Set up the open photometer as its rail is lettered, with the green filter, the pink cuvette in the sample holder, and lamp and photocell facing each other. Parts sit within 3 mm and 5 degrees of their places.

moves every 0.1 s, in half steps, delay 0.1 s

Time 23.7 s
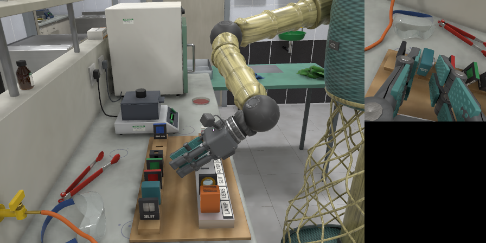C524 R496605419418557500500500600025e539548539

R437528444
R454522456498498499500
R470516471
R486508487
hold
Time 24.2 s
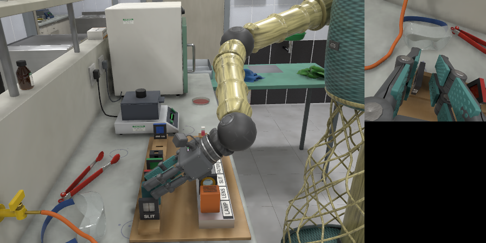C524 R482611408418558501501500600025e547552524

hold
hold
R493518502
R485538501
R478552501
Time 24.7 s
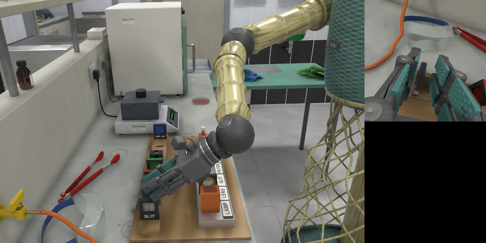C524 R481614408418558500500500600025e548553523

R479554499
R483544500
R489528501
R496514501
hold
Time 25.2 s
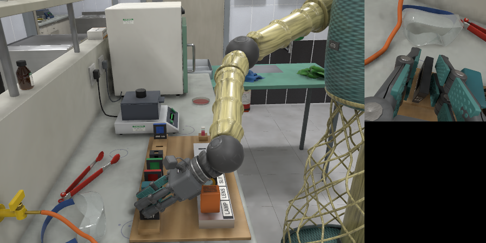C524 R476625408418558500500500600025e551559520

hold
R500500500500500500481
hold
hold
hold
hold
